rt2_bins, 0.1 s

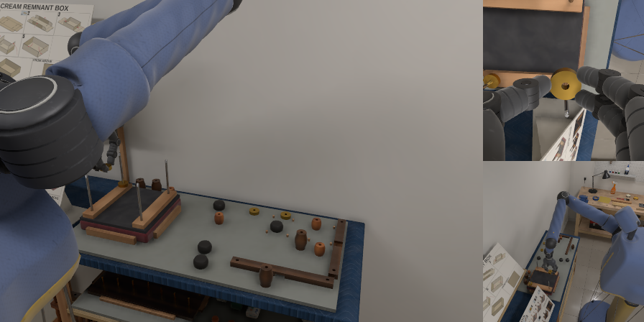R 614 89 267, 0 -1 -100, -100 1 0, 28, tips 0 -26 176, 15 24 177, -15 25 177. Base. Camera -352 -666 801, 87 27 -41, 30 -95 1

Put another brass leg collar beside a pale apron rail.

0 127 148 127 128 128 128 233 128 128 128 128 128 128 128 128 128 128 128 128
